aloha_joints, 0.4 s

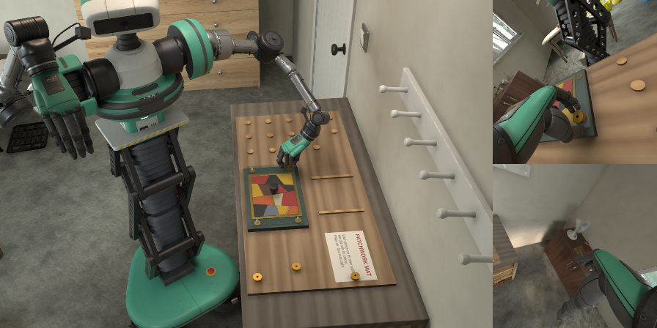R joints 120 43 -66 65 -103 106 -160, 508 -306 690, 0 0 -100, 100 0 0, 96, tips 15 -12 123, 21 106 124, 4 106 125, -13 107 122, -28 104 102. L joints -3 77 -27 83 119 -75 -121, 268 435 62, -2 -4 -100, 21 98 -4, 29, tips 15 -25 125, 24 -68 126, 6 -68 125, -10 -41 64, -21 -39 58. Torso joints 442. Base. Camera 1401 -437 1319, -64 39 -66, 54 84 -4
[-0.055, 1.351, -0.479, 1.440, 2.083, -1.300, -2.104, 0.30, 0.015, -0.025, 0.125, 0.024, -0.068, 0.126, 0.006, -0.068, 0.125, -0.010, -0.041, 0.064, -0.021, -0.039, 0.058, 2.101, 0.745, -1.148, 1.137, -1.802, 1.844, -2.801, 1.00, 0.015, -0.012, 0.123, 0.021, 0.106, 0.124, 0.004, 0.106, 0.125, -0.013, 0.107, 0.122, -0.028, 0.104, 0.102, 0.442, 0.000, 0.000, 0.000]

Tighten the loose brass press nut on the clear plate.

[-0.043, 1.341, -0.482, 1.434, 2.068, -1.317, -2.112, 0.08, 0.015, -0.031, 0.124, 0.024, -0.062, 0.126, 0.006, -0.063, 0.125, -0.010, -0.040, 0.065, -0.021, -0.039, 0.059, 2.100, 0.744, -1.148, 1.135, -1.802, 1.843, -2.802, 1.00, 0.015, -0.012, 0.123, 0.021, 0.106, 0.124, 0.004, 0.106, 0.125, -0.013, 0.107, 0.122, -0.028, 0.104, 0.102, 0.442, 0.000, 0.000, 0.000]
